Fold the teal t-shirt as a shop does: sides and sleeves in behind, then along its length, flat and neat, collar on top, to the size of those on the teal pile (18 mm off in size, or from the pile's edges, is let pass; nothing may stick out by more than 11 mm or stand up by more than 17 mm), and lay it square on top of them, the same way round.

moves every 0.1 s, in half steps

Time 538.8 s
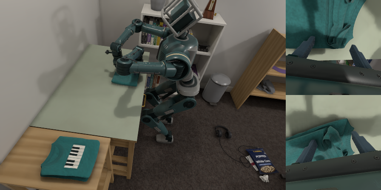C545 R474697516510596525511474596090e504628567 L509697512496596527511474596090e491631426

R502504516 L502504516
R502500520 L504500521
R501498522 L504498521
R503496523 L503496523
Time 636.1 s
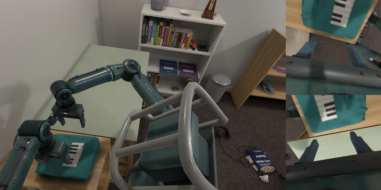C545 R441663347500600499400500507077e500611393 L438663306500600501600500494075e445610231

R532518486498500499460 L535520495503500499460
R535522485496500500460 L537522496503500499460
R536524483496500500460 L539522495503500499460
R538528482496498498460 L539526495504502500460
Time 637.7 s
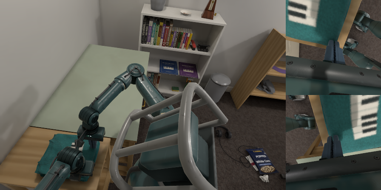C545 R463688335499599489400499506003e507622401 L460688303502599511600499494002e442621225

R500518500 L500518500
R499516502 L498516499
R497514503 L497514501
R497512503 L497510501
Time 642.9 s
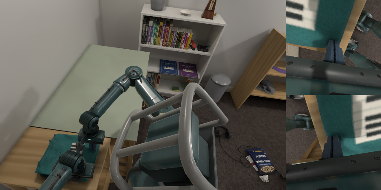C545 R462695335499599490400500506003e505625400 L460694303502599511600499494002e442625225

R501478503 L500482500
R500472504 L500476504
R500474511 L500474511
R499478517 L501478518
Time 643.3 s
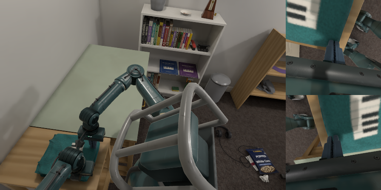C545 R462689336498599490400499506003e507623401 L460690304501600510600500494002e442622227

R501488513 L501488513
hold
hold
R505504509 L505502509503500499500
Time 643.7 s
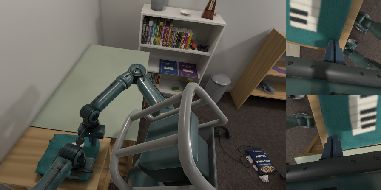C545 R462688338498599490400499506003e509623402 L460688306501600510600500494002e442622228

R508508517501500498500 L508506517
R506516516 L506516516502500501500
R503524508 L501524507
R501528503 L499526502
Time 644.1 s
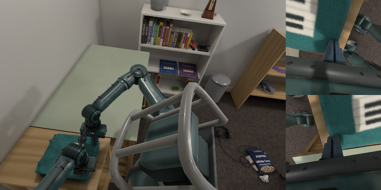C545 R464691341499599490400500506003e511625404 L461691308501599511600500494002e442624230

R500524500 L499522502
R500514500
L500506500
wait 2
R500502500
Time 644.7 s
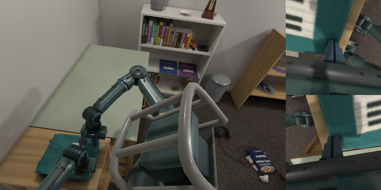C545 R464694341499599490400500506003e510626404 L461694309501599511600500494002e442625231

R500504500 L500504500
R500506500
R500508500 L502506501
R500508500 L502506501
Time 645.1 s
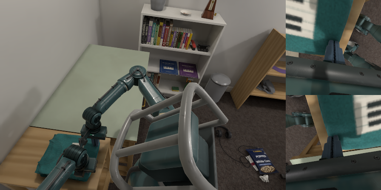C545 R463695341499599490400500506003e510627404 L461694309501599511600500494002e442626231

R501508498
L500506500
L500508500
R500508500
hold
hold
L502508501
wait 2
R501498498498500499500 L500500500
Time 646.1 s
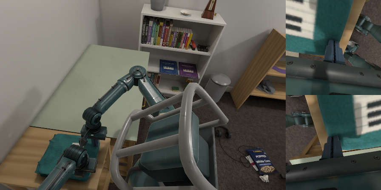C545 R463695341499600490400499506003e510627404 L461694309501599511600500494002e442626231

R503486499 L503490499499500497500
R502474501 L502480501
R500468504 L500472504
R500472511 L501474513
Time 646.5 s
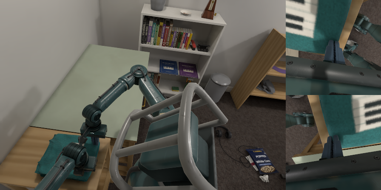C545 R464691341499599489400500506003e511625404 L461691309502599511600499494002e442624231

R501482518 L502482520
R501496522 L500496524
R501508522 L501508522
R502520516 L502518516
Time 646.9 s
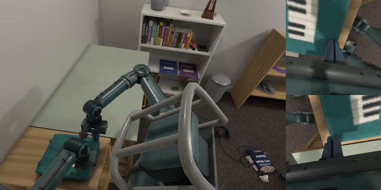C545 R464689345499599489400500506003e515625406 L462689314502599511600499494002e442624235

R500526509 L500524509
R499528502 L499526502
R499526502 L500524500
R500516500 L500514500
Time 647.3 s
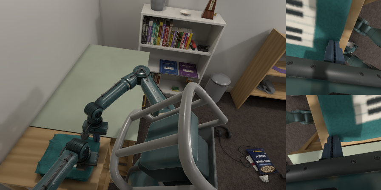C545 R464694346499599489400500506003e515628406 L462694315502599511600499494002e442627237

hold
hold
hold
R500506500 L502506501
hold
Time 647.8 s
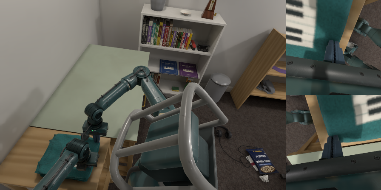C545 R464695346499599489400499506003e515628406 L462694315501599511600499494002e442627237

R500506500 L500508500
R502506501
R502508501
hold
L502508501
hold
hold
R500508500
hold
hold
R502508501
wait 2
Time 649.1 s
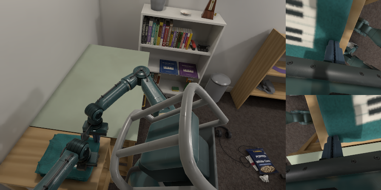C545 R464695346498599489400499506003e515628406 L461694315501599511600500494002e442627237

R502502501499500497540 L502502501498500499540
R504494502499500497540 L504494502501500498540
R504486502498500499540 L506488502501500498540
R504480500498500499540 L504482502503500499540
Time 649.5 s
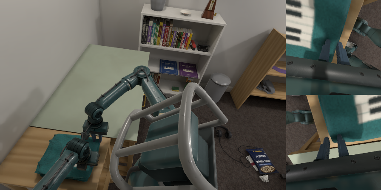C545 R464694346499599489400500506025e516628407 L462693315502599511600499494021e442626237

R504476500498500499540 L502476501502500501540
R502472501500500500540 L501474498500500500540
R497470501502500501540 L499472497498500499540
R496468500503500499540 L497472497498500499540
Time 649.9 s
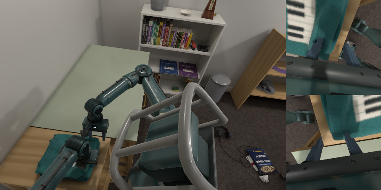C545 R465688346499599488400500506061e517626407 L462688315502599511600499494057e442624236

R492468499503500499540 L492468492497500501540
R487466499504500500540 L487466490495500502540
R481464498507500499500 L481464488493500501534
R477464499509500500500 L477466483491500500500
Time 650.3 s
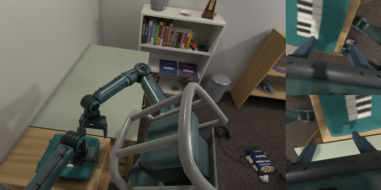C545 R462681346500600492400501506097e514623405 L460681313501600507600499494093e443620235

R470464498509500500500e474470480 L471464481489500500500
R470466500509500500500 L469464480489500500500
R467466501509500500500 L467464481491500500500
R467468501507500499500 L466468483493500501500
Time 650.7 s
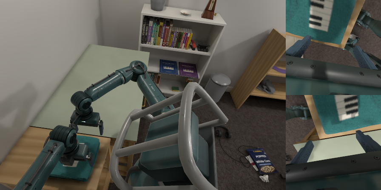C545 R456673346500600499400501506110e508617400 L453673309501600500600499494109e444616234

R466470503 L466470488e506478492
R468472504503500499500 L467472490497500501500e505482493
R468474504 L468476493
R470478504 L470478494
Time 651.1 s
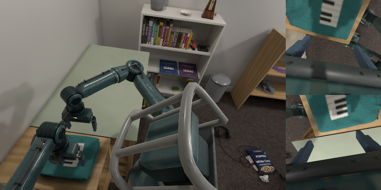C545 R449667347502600501400502506110e504615396 L446667307501600498600499494109e445613232

R473480506499500502500 L472480494502500501500
R476482505 L475482498
R479484504 L477484497
R481488503 L481486498
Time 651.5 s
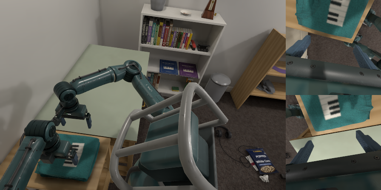C545 R443663348501600501400501506110e501613394 L441663306500600499600500494109e445612231

R488492502497500501500
L497498501
L500500500
hold
R502500501 L501500498
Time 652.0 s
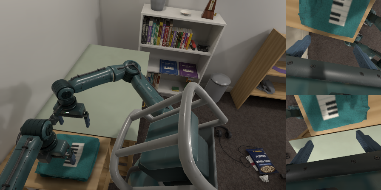C545 R442662348501600499400501506110e501613394 L439662306500600499600500494109e445612231

R512498498 L509498493
R523494497500502500500 L520494489
R532490496 L531490485503502499500
R539488495500502500500e523486512 L536488483
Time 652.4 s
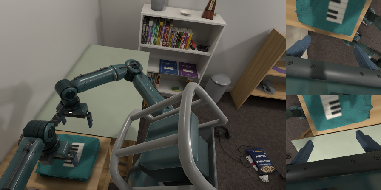C545 R445661348500600499400500507110e503613396 L442661304500600499600500494109e445612229

R544486495503502499500 L539486480500502500500
R546484494 L542486479
R551486494500502500500 L544486478500502500500e507482479
R551486494 L545484476
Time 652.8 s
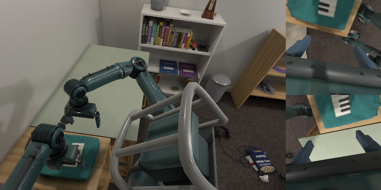C545 R456658346500600500400500509110e509611399 L452658299500600500600500492109e446609224

R553484494500502500500 L547484477500502500500
R551484494 L547484477
R548486495500502500500 L544484478501502498500
R546486494500502500500 L543486477501502498500
